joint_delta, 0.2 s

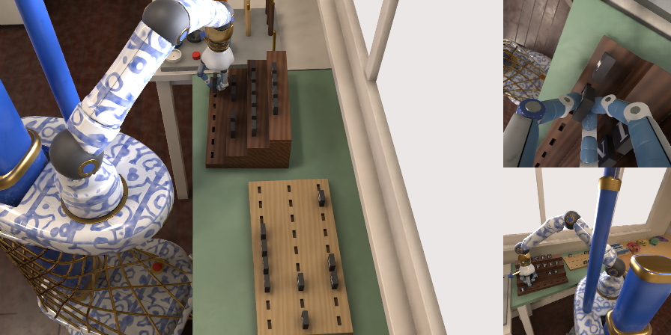R joints -58 47 25 88 -18 52 69, 175 501 72, -8 -3 -100, 94 33 -8, 7, tips 0 -16 146, 6 7 143, -6 7 143. Torso joints 519. Base. Camera 638 -535 1218, -19 55 -81, 94 33 1

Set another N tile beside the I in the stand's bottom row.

R491501492504495491513493t500512494i494492496m506493495 B500500500
